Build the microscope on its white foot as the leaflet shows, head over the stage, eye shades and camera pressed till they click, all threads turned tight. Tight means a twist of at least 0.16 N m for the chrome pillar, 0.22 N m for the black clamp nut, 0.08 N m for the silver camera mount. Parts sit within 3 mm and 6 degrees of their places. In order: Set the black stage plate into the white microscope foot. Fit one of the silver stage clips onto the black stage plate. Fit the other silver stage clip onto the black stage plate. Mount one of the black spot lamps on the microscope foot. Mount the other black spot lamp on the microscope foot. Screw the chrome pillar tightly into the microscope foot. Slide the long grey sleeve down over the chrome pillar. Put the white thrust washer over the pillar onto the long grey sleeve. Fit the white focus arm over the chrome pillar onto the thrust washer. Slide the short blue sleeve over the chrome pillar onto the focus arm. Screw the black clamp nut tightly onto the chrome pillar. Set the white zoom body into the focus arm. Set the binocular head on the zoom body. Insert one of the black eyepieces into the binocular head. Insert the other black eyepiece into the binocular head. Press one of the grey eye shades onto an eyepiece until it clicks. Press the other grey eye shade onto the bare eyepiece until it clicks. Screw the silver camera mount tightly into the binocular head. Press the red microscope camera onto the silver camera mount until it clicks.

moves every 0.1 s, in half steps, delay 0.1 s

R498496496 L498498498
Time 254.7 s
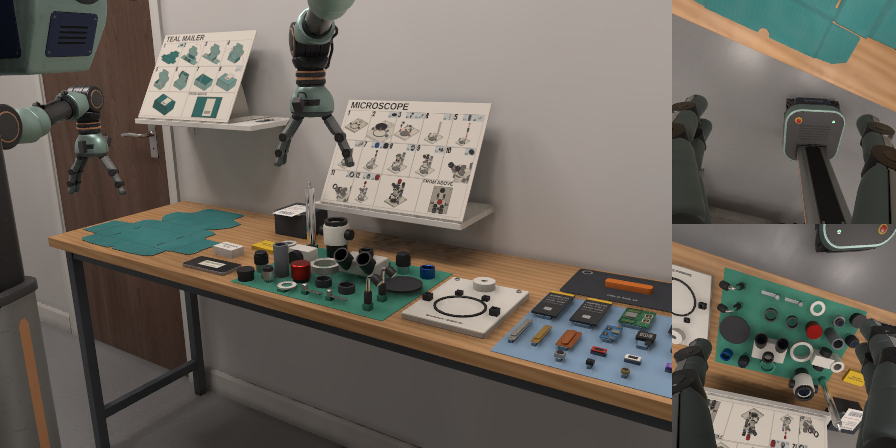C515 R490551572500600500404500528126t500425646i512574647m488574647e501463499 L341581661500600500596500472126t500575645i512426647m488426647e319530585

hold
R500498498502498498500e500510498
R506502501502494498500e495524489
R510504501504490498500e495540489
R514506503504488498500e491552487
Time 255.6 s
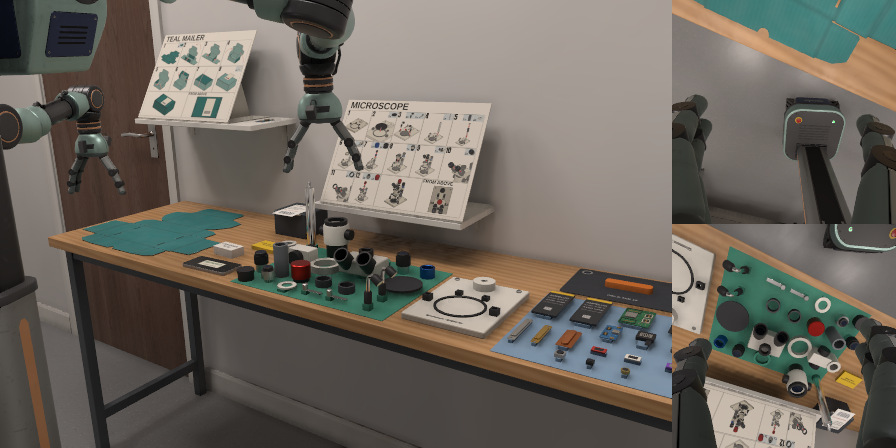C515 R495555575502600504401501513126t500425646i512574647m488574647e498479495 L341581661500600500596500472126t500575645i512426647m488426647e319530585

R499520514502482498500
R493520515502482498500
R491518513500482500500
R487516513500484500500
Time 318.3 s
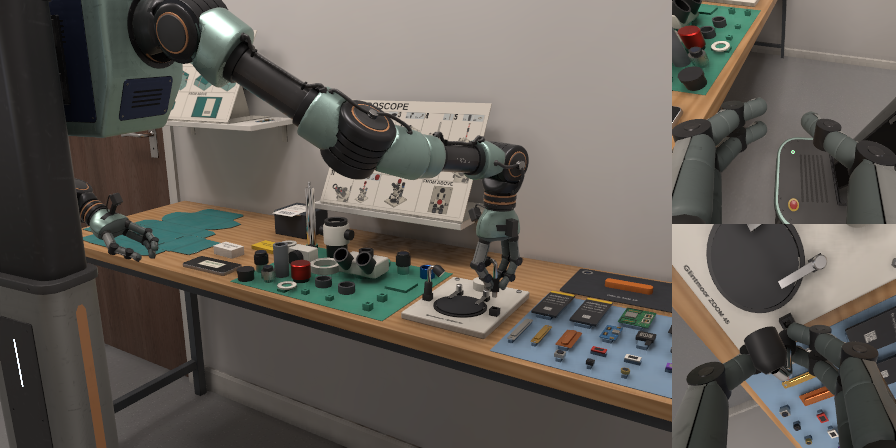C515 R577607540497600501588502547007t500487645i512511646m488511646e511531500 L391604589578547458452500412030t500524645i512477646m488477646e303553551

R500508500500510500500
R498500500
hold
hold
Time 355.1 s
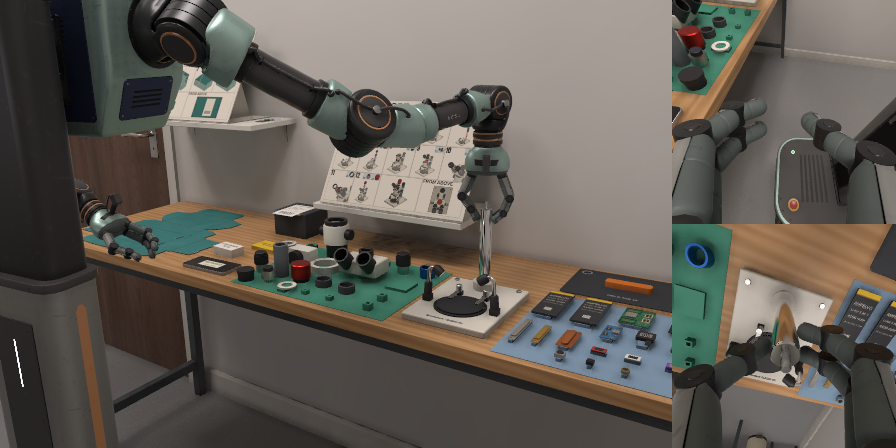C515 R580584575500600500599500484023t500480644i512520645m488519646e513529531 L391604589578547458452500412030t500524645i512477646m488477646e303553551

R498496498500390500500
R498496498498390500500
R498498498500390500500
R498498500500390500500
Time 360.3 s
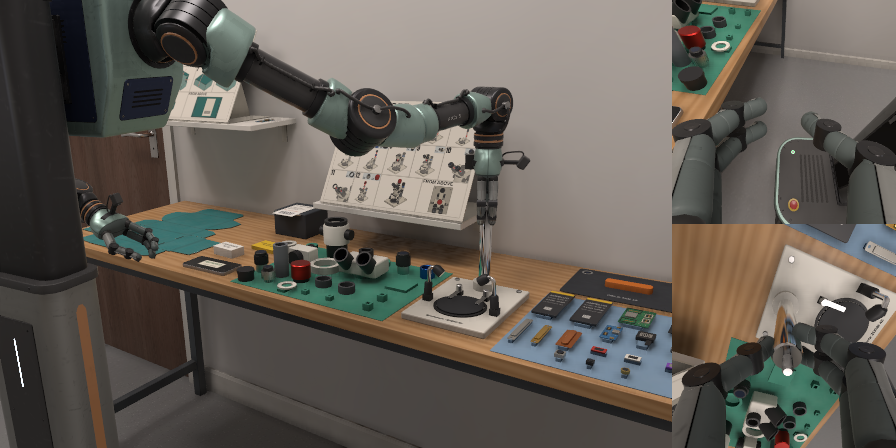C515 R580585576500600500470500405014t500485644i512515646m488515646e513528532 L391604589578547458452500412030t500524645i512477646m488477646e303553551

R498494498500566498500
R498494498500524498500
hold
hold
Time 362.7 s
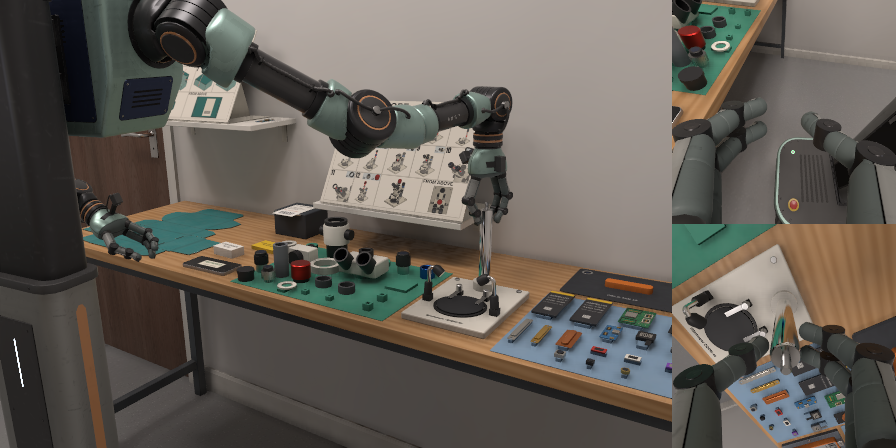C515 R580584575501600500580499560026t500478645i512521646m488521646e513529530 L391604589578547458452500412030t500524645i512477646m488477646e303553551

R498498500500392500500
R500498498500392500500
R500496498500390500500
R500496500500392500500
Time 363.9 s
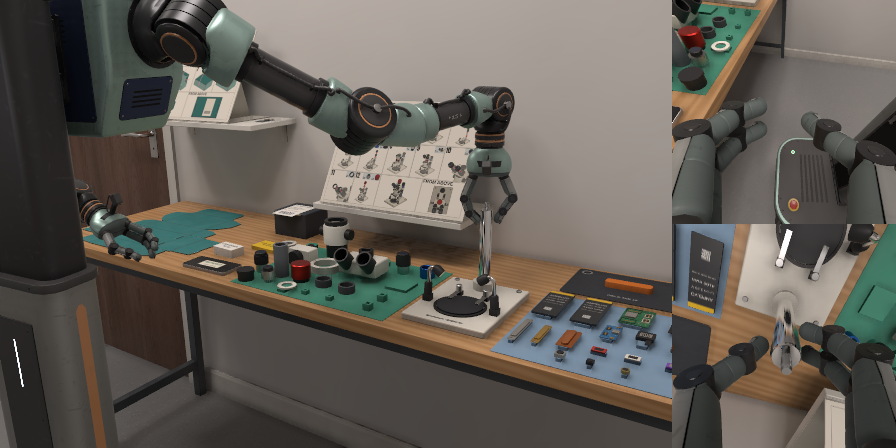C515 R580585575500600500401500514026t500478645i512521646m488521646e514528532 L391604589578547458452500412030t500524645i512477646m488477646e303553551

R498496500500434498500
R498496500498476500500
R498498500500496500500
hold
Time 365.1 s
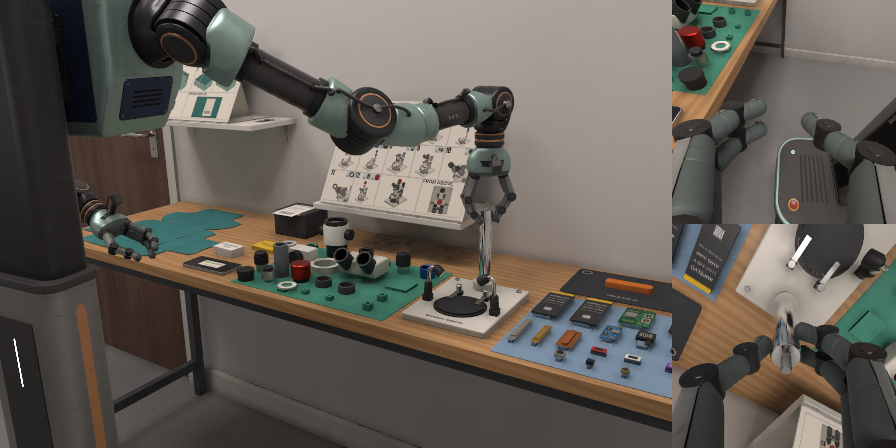C515 R580584575500600499400500505019t500481645i512517646m488517647e513528532 L391604589578547458452500412030t500524645i512477646m488477646e303553551

R498498498500604498500t500521491i500486494m500485494
R498498498502606500500t500533482i500477488m500475487
R498496500502608500500t500527486i500480490m500477489
R498496500500606498500t500524488i500482492m500479491
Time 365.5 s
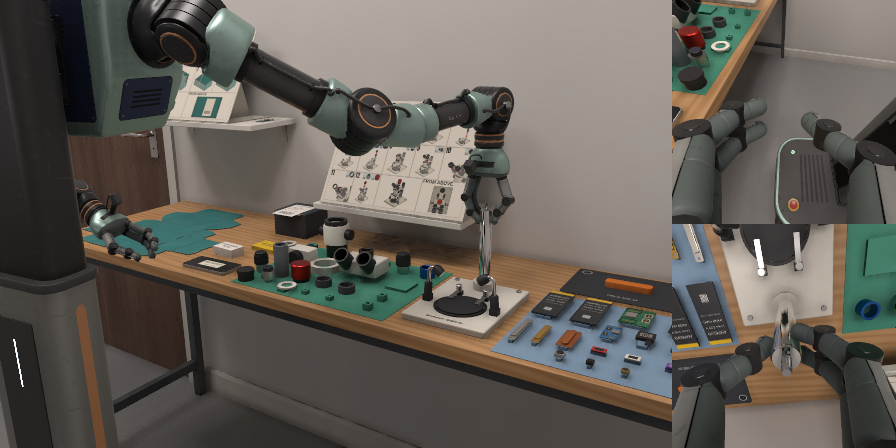C515 R580585575500600500431500572014t500484644i512514646m488516646e513528531 L391604589578547458452500412030t500524645i512477646m488477646e303553551

R498496500500606498500t500525487i500480491m500478490
R498496500500606498500t500528484i500478489m500475488
R498496500500606500500t500531482i500475488m500472487
R498496500502606500500t500533481i500474487m500471486
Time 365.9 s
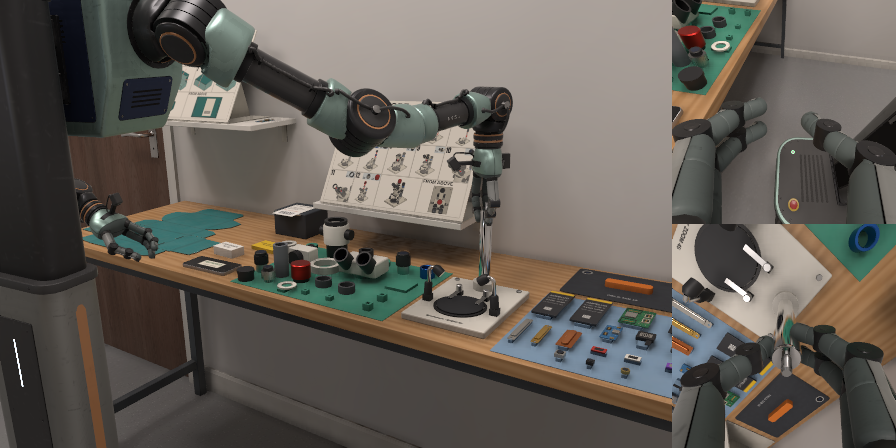C515 R580585575500600499499501600014t500484644i512514645m488516646e513528531 L391604589578547458452500412030t500524645i512477646m488477646e303553551

R498496498502606498500
R498496498500608498500t500533480
R498496498500606500500
R498496498500606500500
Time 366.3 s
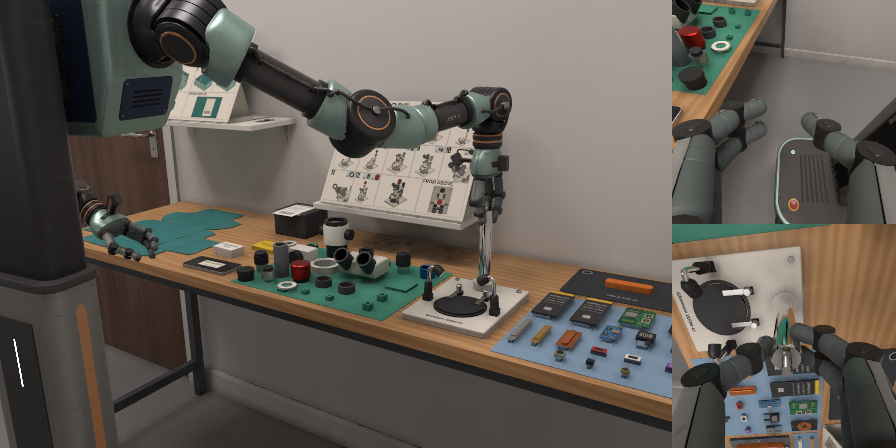C515 R579585575500600500570500572014t500484644i512513645m488516646e513529530 L391604589578547458452500412030t500524645i512477646m488477646e303553551

R498496498500604500500
R498496498500608500500
R498496498500608500500
R498496498500604498500
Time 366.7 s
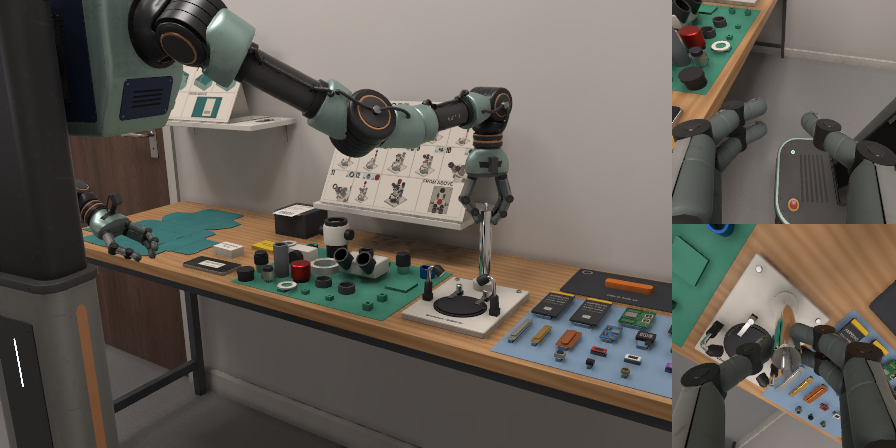C515 R579585575500600500600500504014t500484644i512513645m488516646e513529531 L391604589578547458452500412030t500524645i512477646m488477646e303553551

R498496498500606498500
R498496498500606500500
R498496498500606500500
R498496496500606500500
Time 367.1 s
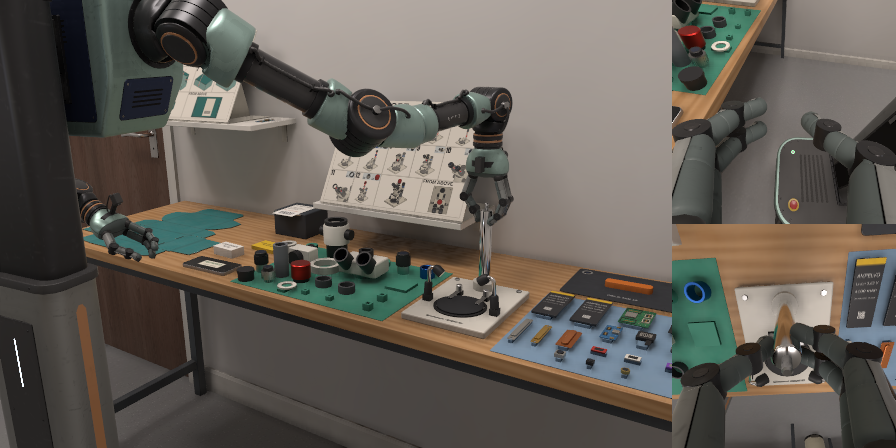C515 R580585576500600500575500434014t500484644i512513645m488516646e513529531 L391604589578547458452500412030t500524645i512477646m488477646e303553551

R498496496500606500500
R496496496500604500500
R496496498500598498500
R496496498500566498500
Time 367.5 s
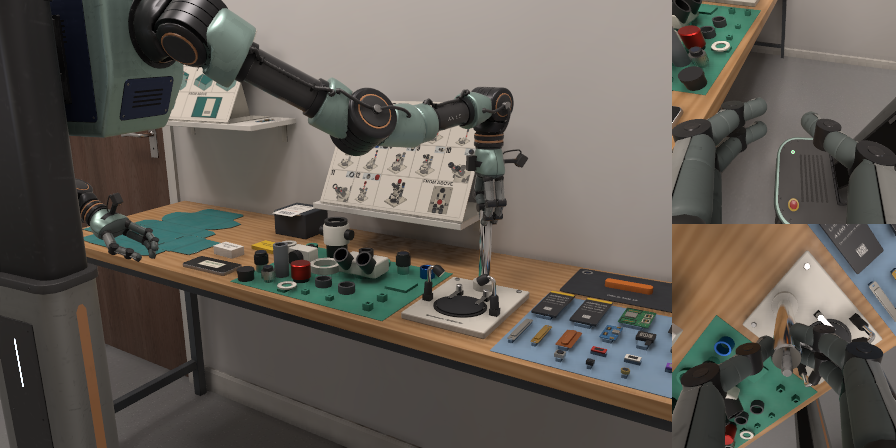C515 R580585576500600500509500400013t500484644i512513645m488516646e513528532 L392604589578547458452500412030t500524645i512477646m488477646e303553551

hold
R494494497500506500500
hold
hold
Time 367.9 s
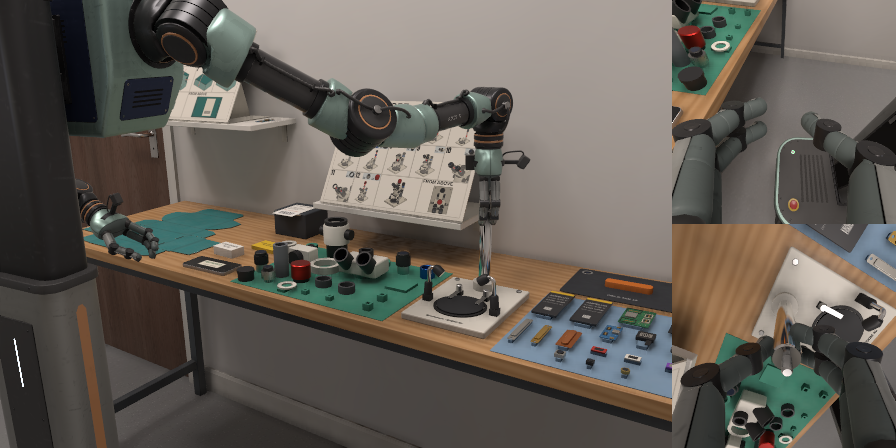C515 R580585576501600500490500401013t500484644i512513645m488516646e513528532 L392604589578547458452500412030t500524645i512477646m488477646e303553551

Rt500526487i500481491m500478490
Rt500509497i500493498m500492498
Rt500499500i500501500m500501500
R496496498t500498500i500502500m500502500
Rt500497500i500503500m500503500
Rt500497500i500504500m500504500
Rt500495500i500508500m500506500
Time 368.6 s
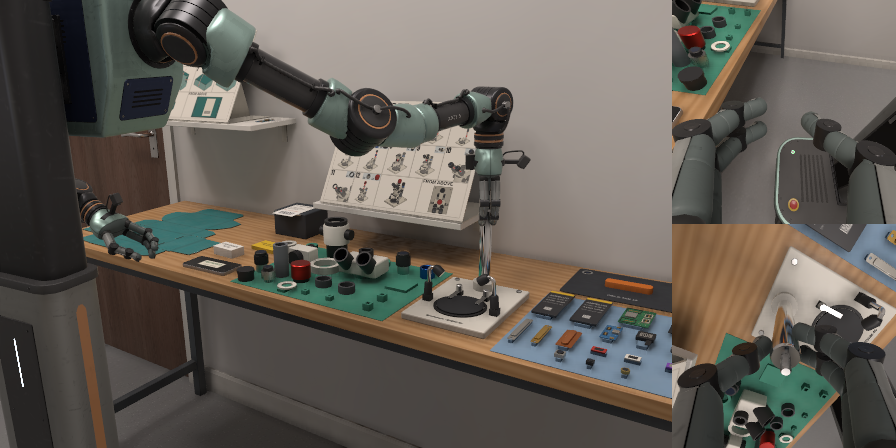C515 R580585575500600500489500401020t500481645i512516646m488518647e513528532 L391604589578547458452500412030t500524645i512477646m488477646e303553551

Rt500495500i500509500m500504500
Rt500497500i500506500
Ri500502501
hold
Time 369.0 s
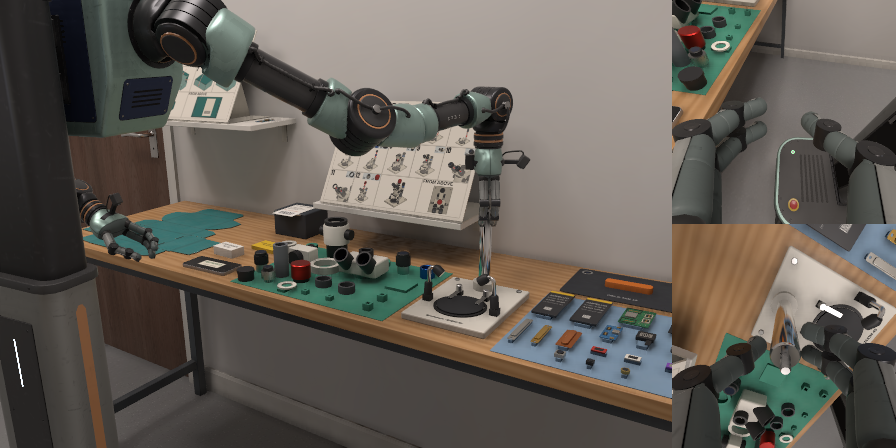C515 R580585575500600500489500401031t500475645i512524646m488523647e513528532 L391604589578547458452500412030t500524645i512477646m488477646e303553551

hold
R496472500t500492501i500507500m500508500
R494448499
R482444504
R461458512500494500500t500497500
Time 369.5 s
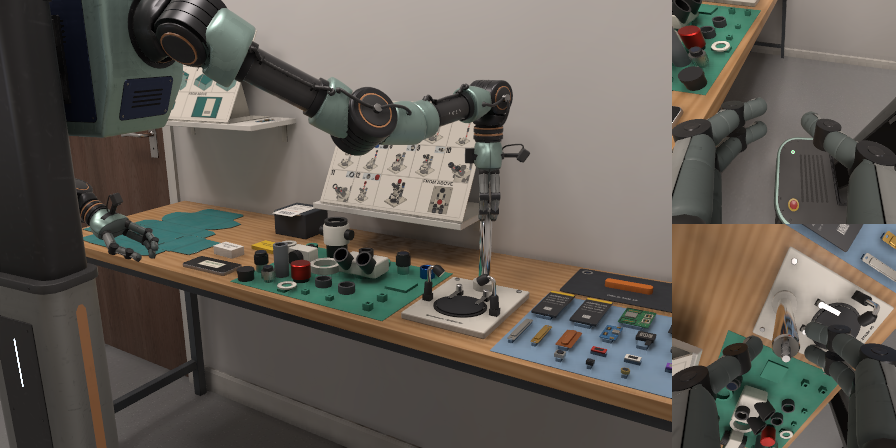C515 R580580575501600500489500401041t500470646i512528647m488528647e514528531 L391604589578547458452500412030t500524645i512477646m488477646e303553551

R442484519500474500500
R433502524500454502500i500501500
R437512524498440504500
R448510521497434506500
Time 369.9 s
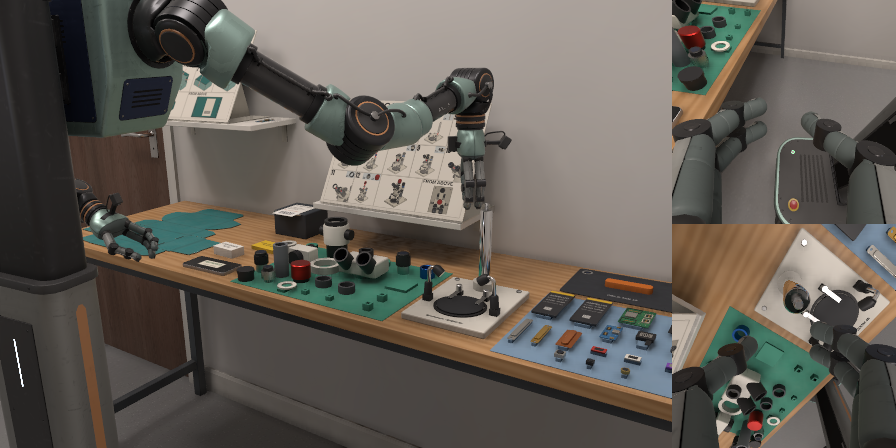C515 R570576579501600500506499400047t500468646i512531647m488531647e512532527 L391604589578547458452500412030t500524645i512477646m488477646e303553551

R460508516498432504500
R467508513498430504500
R469508511498430504500
R471508511498430504500
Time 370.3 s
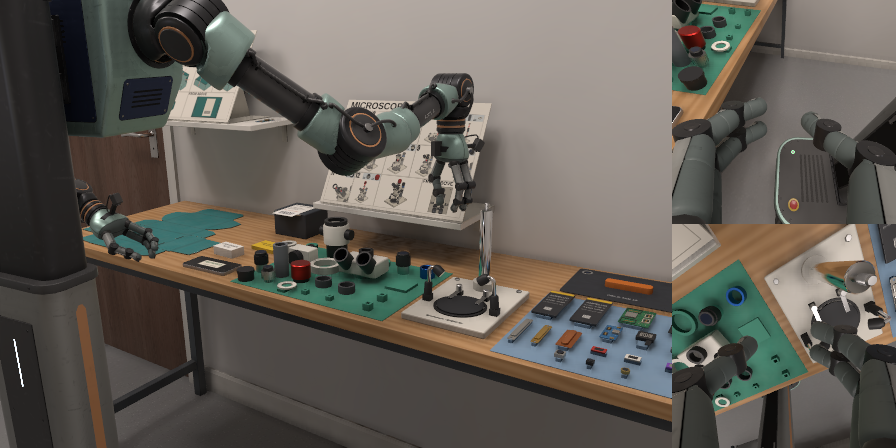C515 R561578583499600497553498415047t500467646i512531647m488531647e508536528 L391604589578547458452500412030t500524645i512477646m488477646e303553551

R473508511496430504500
R475506510494430503500
R473506511496430504500
R473506511496430502500
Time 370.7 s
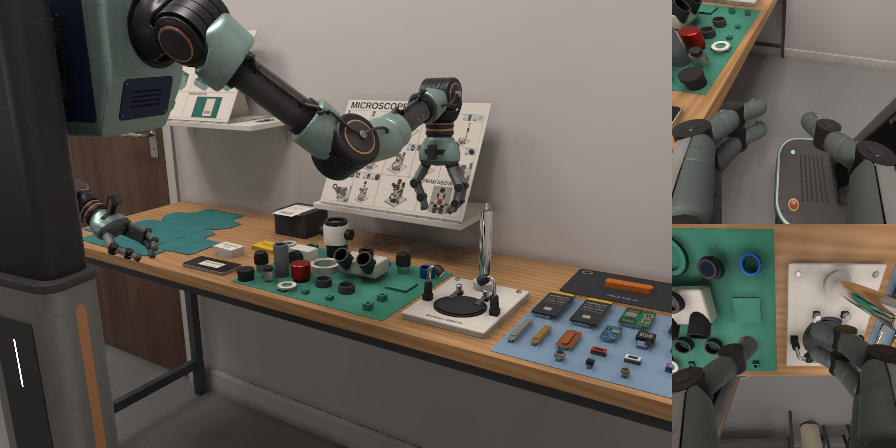C515 R555580586498600493588498452047t500467646i512531647m488531647e505539531 L391604589578547458452500412030t500524645i512477646m488477646e303553551

R471506509494428499500
R471506509494428499500
R471506511494430499500
R471506511494432499500
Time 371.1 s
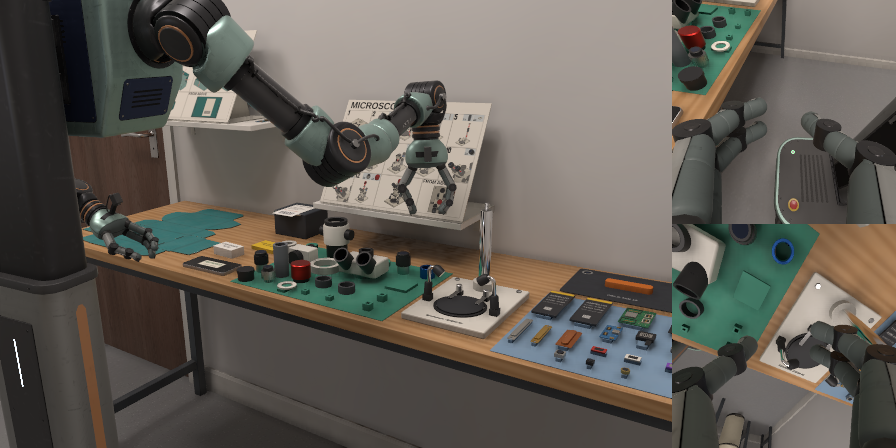C515 R550582588502599489600498502047t500467646i512531647m488531647e501543533 L391604589578547458452500412030t500524645i512477646m488477646e303553551

R471506511494432497500
R469506511494430497500
R469506509494430495500
R469506509496430496500
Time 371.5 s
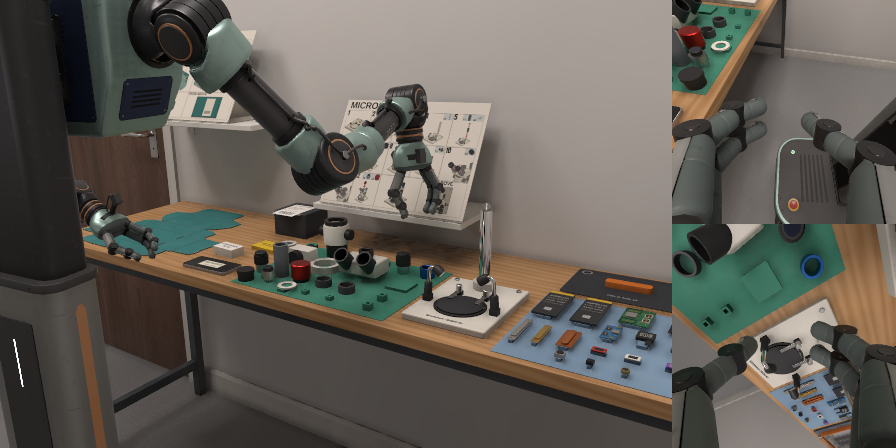C515 R544584591509599488586498550047t500467646i512531647m488531647e496547534 L391604589578547458452500412030t500524645i512477646m488477646e303553551

R469506511496430496500
R469506511497430494500
R469506509497430494500
R469506509499430494500
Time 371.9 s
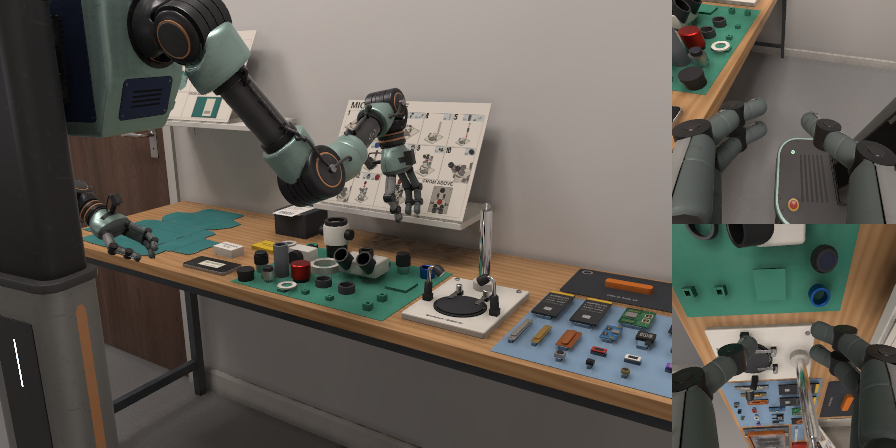C515 R538585593518598492551497586047t500467646i512531647m488531647e489553532 L391604589578547458452500412030t500524645i512477646m488477646e303553551

R469504509499430494500
R469504507501430494500
R469504507501432494500
R469504507501430494500
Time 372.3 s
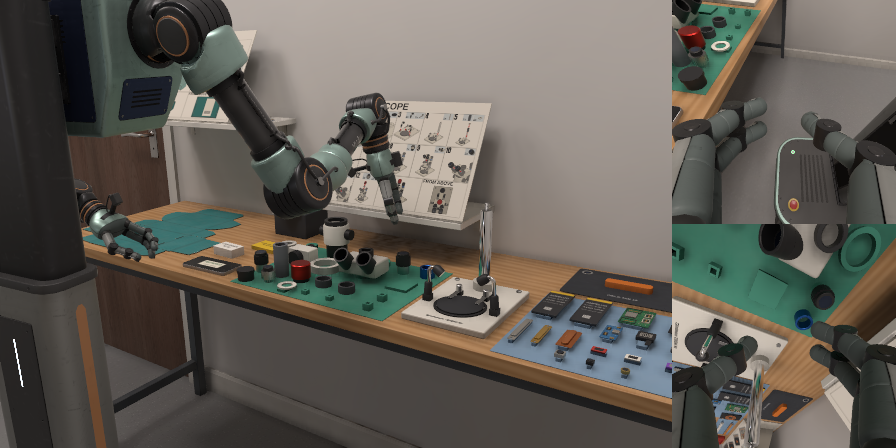C515 R532587596524597503502497600047t500467646i512531647m488531647e484557527 L391604589578547458452500412030t500524645i512477646m488477646e303553551

R469504509501430494500
R471504507503432494500
R469504507502430496500
R469502505502430496500
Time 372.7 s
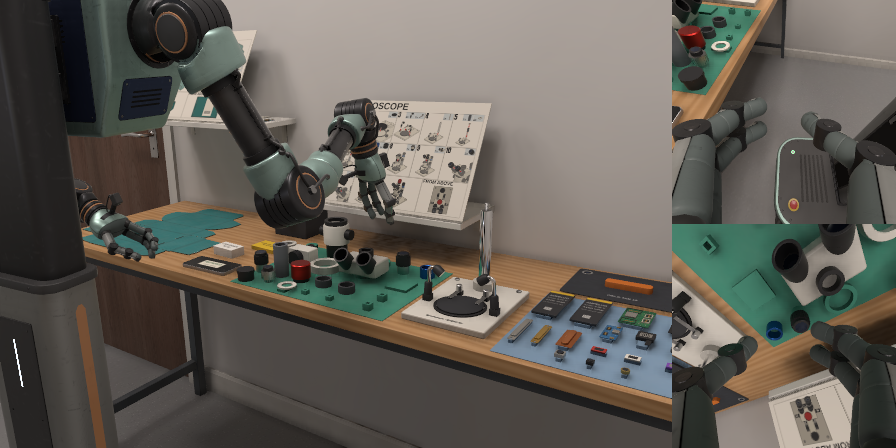C515 R526588598524596516453497588047t500467646i512531647m488531647e481559520 L391604589578547458452500412030t500524645i512477646m488477646e303553551

R471502505504430496500
R471502505504430496500
R471502507504430498500
R471502507504430498500
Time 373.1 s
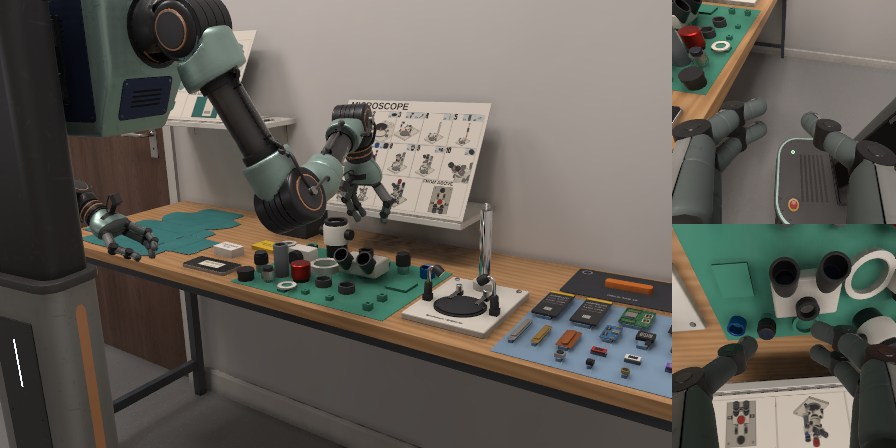C515 R519589600515595528416497554047t500467646i512531647m488531647e482558513 L391604589578547458452500412030t500524645i512477646m488477646e303553551

R471502507504432498500
R469502507504432498500
R467504507504430498500
R465504509506430499500
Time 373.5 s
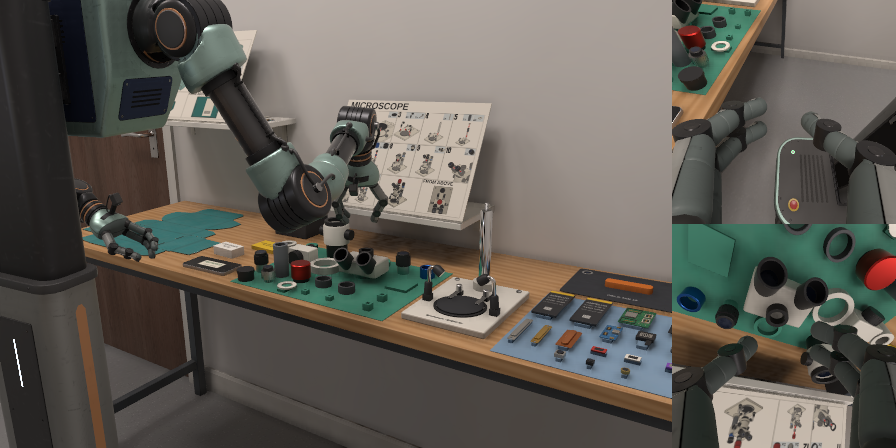C515 R513590602499594535400497506047t500467646i512531647m488531647e484557511 L391604589578547458452500412030t500524645i512477646m488477646e303553551

R457504512506430501500
R451506513504432500500
R442510515504442500500
R438512516504452502500
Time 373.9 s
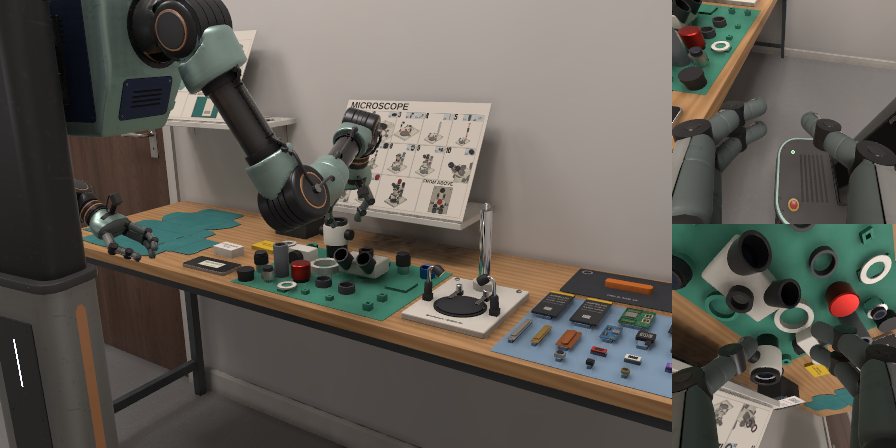C515 R504591604482592533410498457047t500467646i512531647m488531647e483558515 L391604589578547458452500412030t500524645i512477646m488477646e303553551

R459506510502472500500
R486500503
R498498498
hold
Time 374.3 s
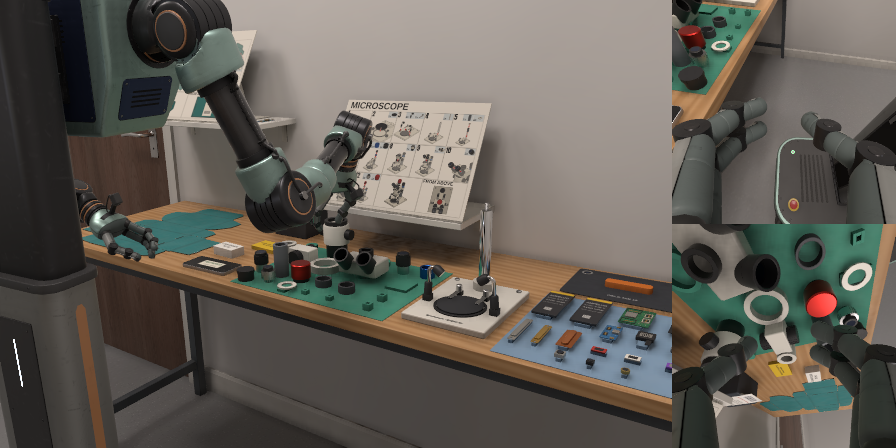C515 R495593607474592530422499437047t500467646i512531647m488531647e477561520 L391604589578547458452500412030t500524645i512477646m488477646e303553551

hold
hold
hold
R500500498
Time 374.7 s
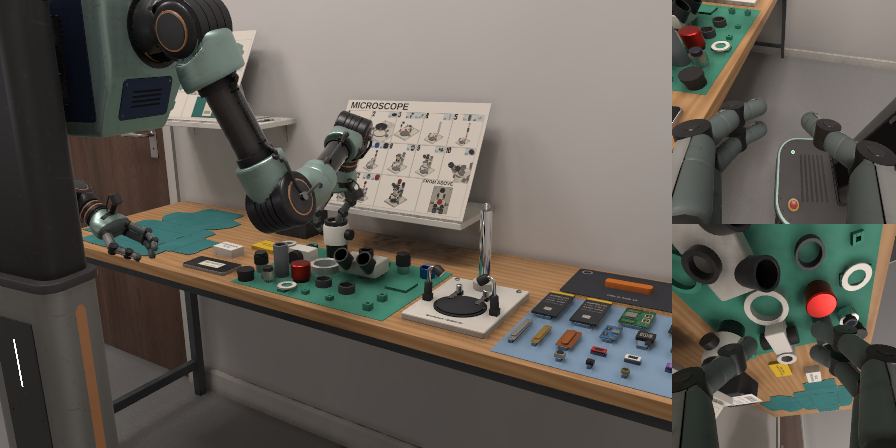C515 R496593606474592530422499438047t500467646i512531647m488531647e477561520 L391604589578547458452500412030t500524645i512477646m488477646e303553551

hold
hold
hold
R469506505502498500500
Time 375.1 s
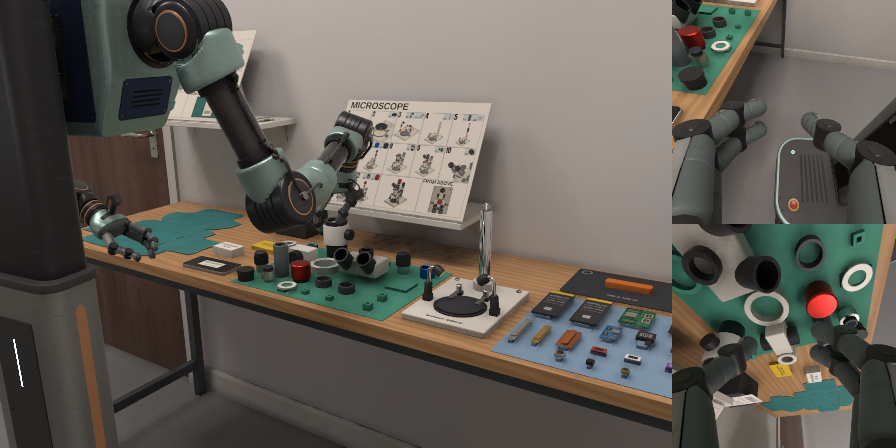C515 R496593606474592530422499438047t500467646i512531647m488531647e477560520 L391604589578547458452500412030t500524645i512477646m488477646e303553551

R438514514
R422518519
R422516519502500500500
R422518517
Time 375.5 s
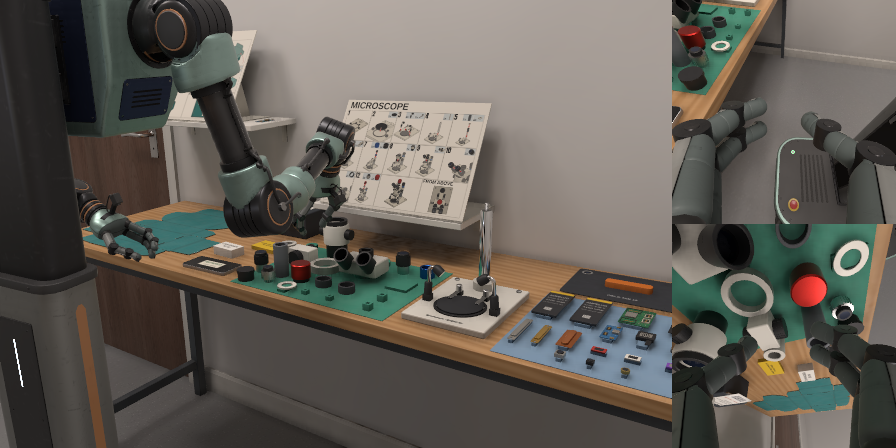C515 R484596610474591531422499437047t500467646i512531647m488531647e467564523 L391604589578547458452500412030t500524645i512477646m488477646e303553551

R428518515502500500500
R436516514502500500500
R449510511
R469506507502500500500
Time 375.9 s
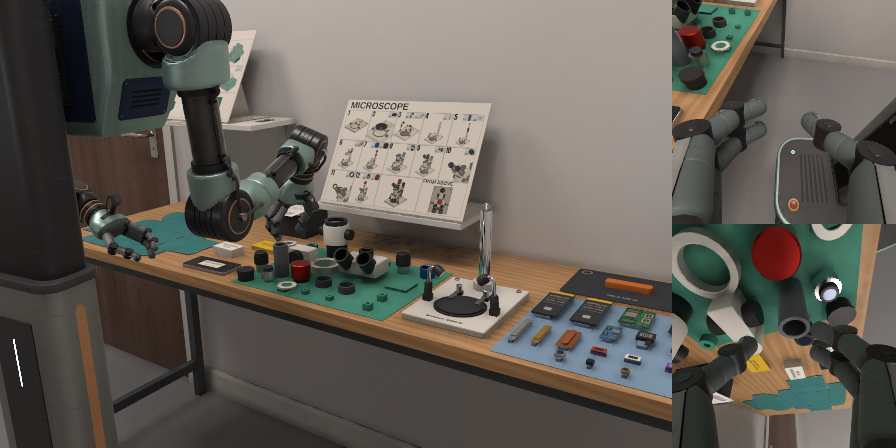C515 R469600613474591532422500437047t500467646i512531647m488531647e449566527 L391604589578547458452500412030t500524645i512477646m488477646e303553551

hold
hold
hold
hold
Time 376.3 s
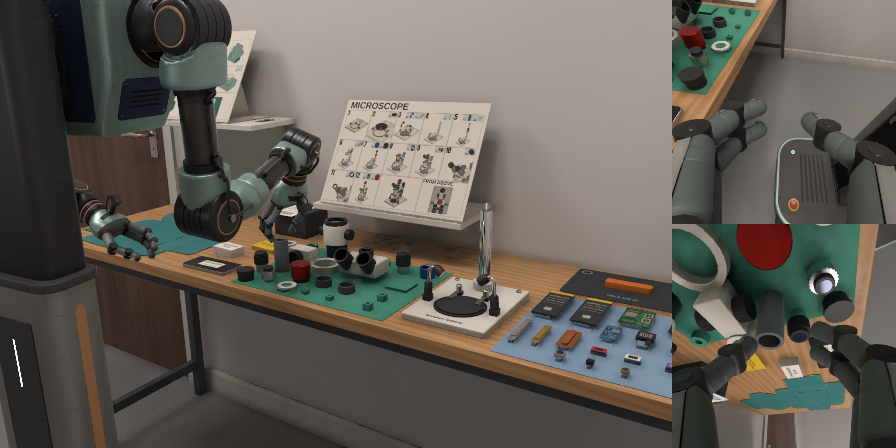C515 R467601614474591533422500437047t500467646i512531647m488531647e444566528 L391604589578547458452500412030t500524645i512477646m488477646e303553551

hold
R500498498500502500500
R506496497500510500500
R516494496500520500500
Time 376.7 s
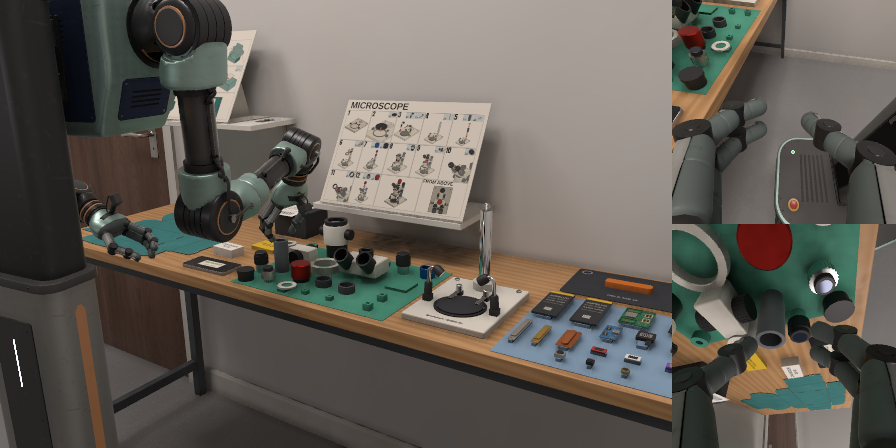C515 R467601614474591533422500438047t500467646i512531647m488531647e444566528 L391604589578547458452500412030t500524645i512477646m488477646e303553551

R529492493500534500500
R537490493500546500500
R539488494500550500500
R537488493500546500500
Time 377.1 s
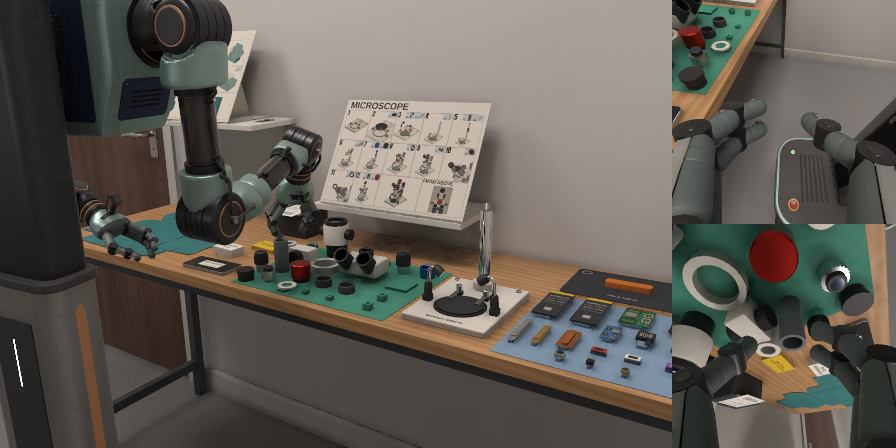C515 R474599613483591538408500461047t500467646i512531647m488531647e445567524 L391604589578547458452500412030t500524645i512477646m488477646e303553551

R529490495500536500500
R518494496500524500500
R510496497500514498500
hold
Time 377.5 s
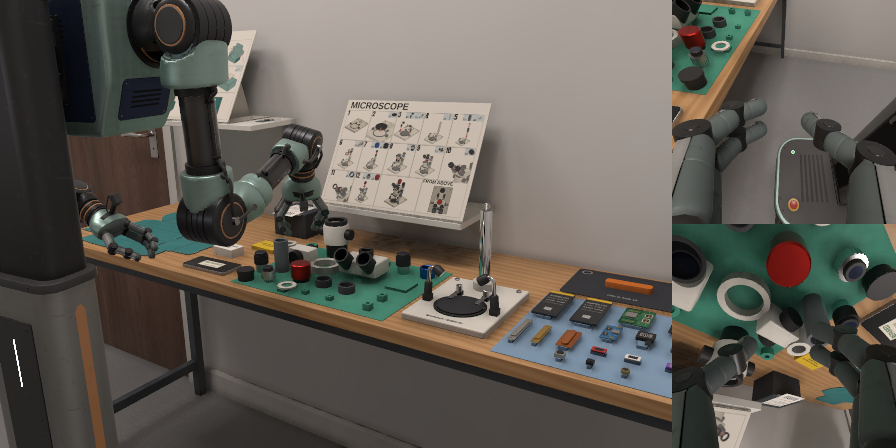C515 R479598612493591541401500483047t500467646i512531647m488531647e446567522 L391604589578547458452500412030t500524645i512477646m488477646e303553551

hold
hold
B501505500
B502517500
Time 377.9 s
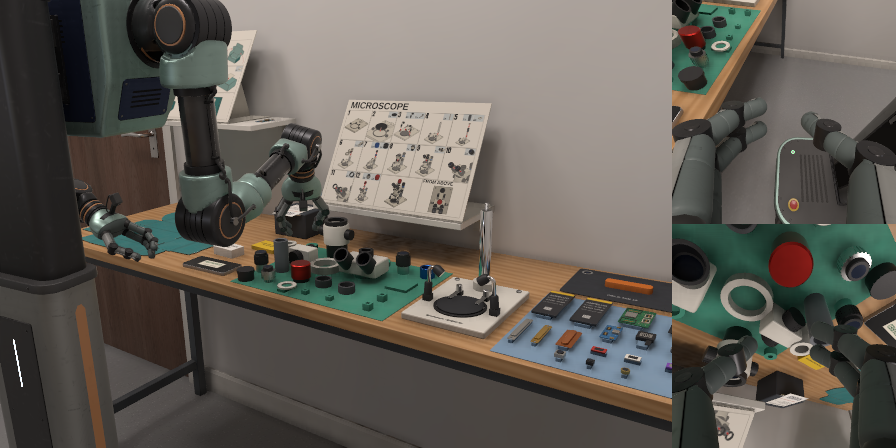C515 R479598612494591541401500484047t500467646i512531647m488531647e446567522 L391604589578547458452500412030t500524645i512477646m488477646e303553551

B504531500
R491498505500500500500 B505540500
B505536500
B503522500
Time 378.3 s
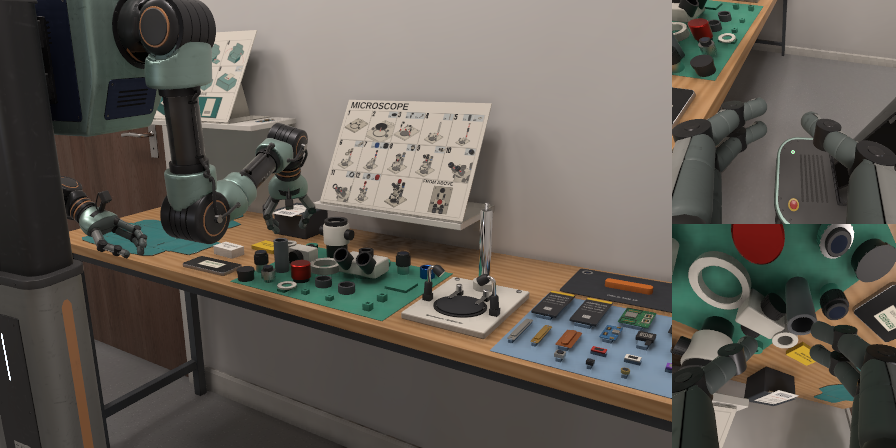C515 R469598620493591541401500484047t500467646i512531647m488531647e437567528 L381604597578547458452500412030t500524645i512477646m488477646e294553557

hold
hold
hold
R500498496
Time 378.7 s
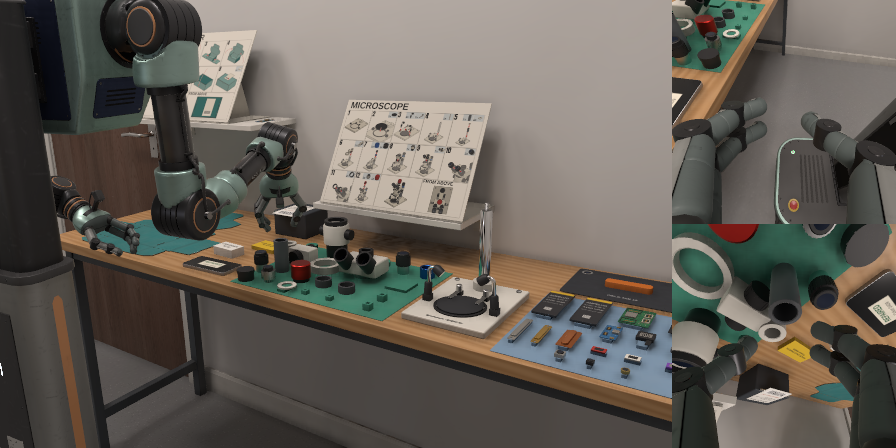C515 R467598622493591541401500484047t500467646i512531647m488531647e433567531 L378604598578547458452500412030t500524645i512477646m488477646e290553560

hold
hold
hold
hold
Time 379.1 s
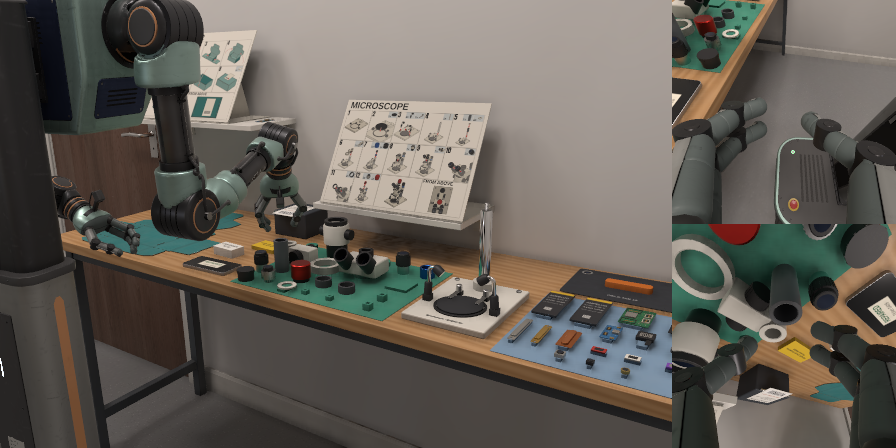C515 R466598622494591541401500484047t500467646i512531647m488531647e433567531 L377604599578547458452500412030t500524645i512477646m488477646e290553560

hold
hold
R498510498
R498520498
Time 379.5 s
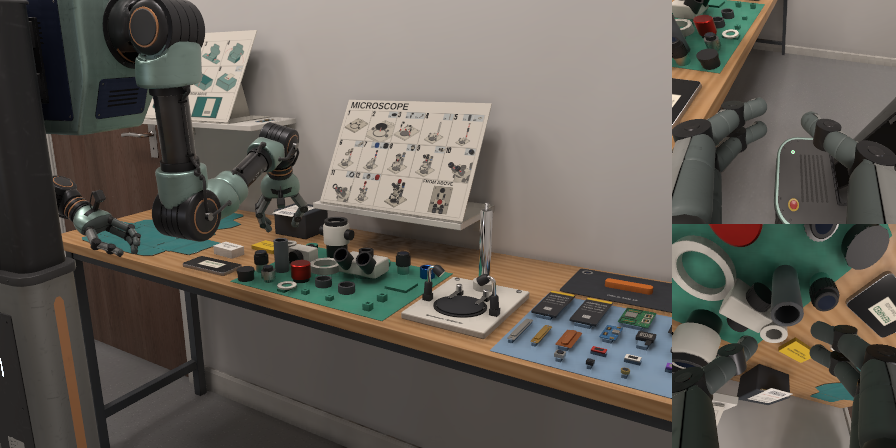C515 R466598622493591541401500484047t500467646i512531647m488531647e433567531 L378604599578547458452500412030t500524645i512477646m488477646e290553561

R498516498
hold
hold
hold
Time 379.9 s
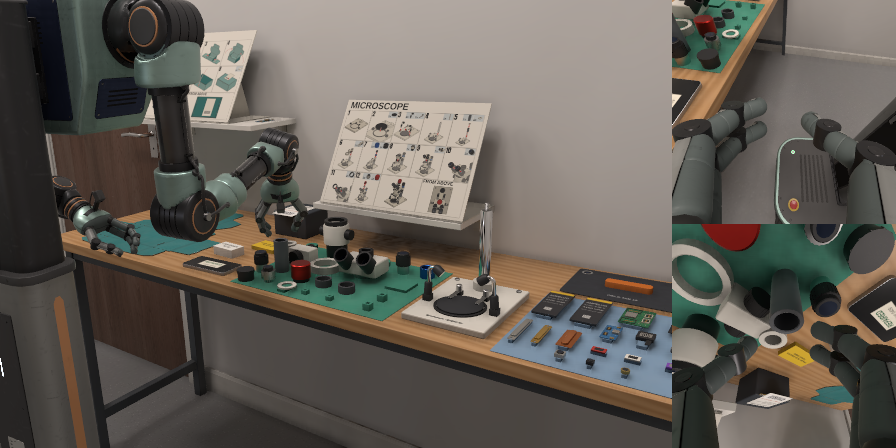C515 R466601622494591541401500484047t500467646i512531647m488531647e432567530 L378604599578547458452500412030t500524645i512477646m488477646e290553561

R498520500
R496540500
R496548498
R498542498
